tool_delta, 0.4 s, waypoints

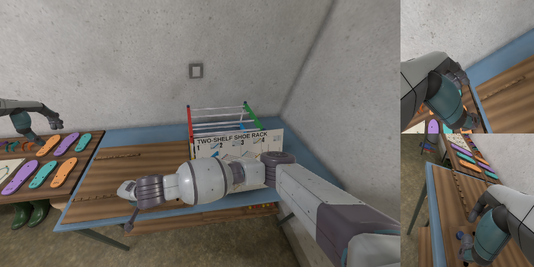R -274 617 230, -7 100 6, -88 -9 46, 16, tips 24 33 134, 26 84 135, 8 54 93. L -570 355 379, 3 100 -2, 13 -3 -99, 70, tips 21 -13 153, 30 -103 154, 6 -103 155. Base. Head -7 43. Camera 690, 0 69 73, 100 0 0

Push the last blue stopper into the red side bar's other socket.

R502498527500500500501t500500500i500499500m500500500 L500500500500500500499t500500500i500500500m500500500 B500500500
